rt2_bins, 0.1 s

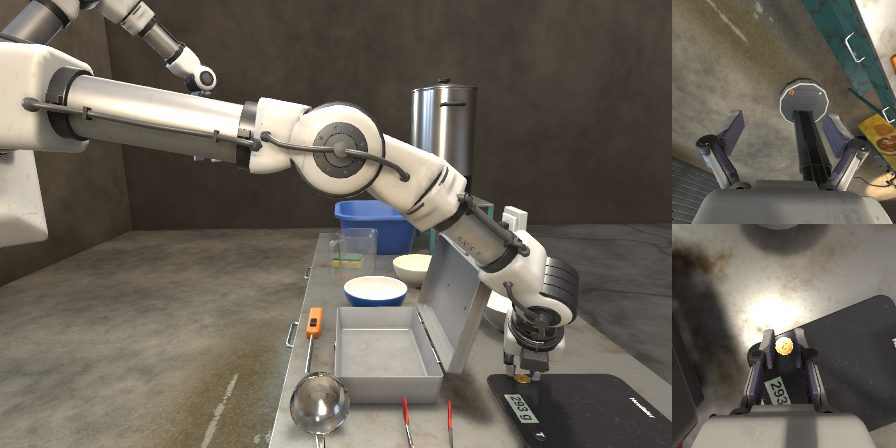R 672 -599 938, 51 24 -83, 42 -91 0, 23. L 564 247 1254, 0 0 -100, 0 -100 0, 96. Camera 68 -791 1308, 68 70 -22, 72 -69 -2

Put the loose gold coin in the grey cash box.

0 125 126 137 128 128 128 201 128 128 128 128 128 128 0
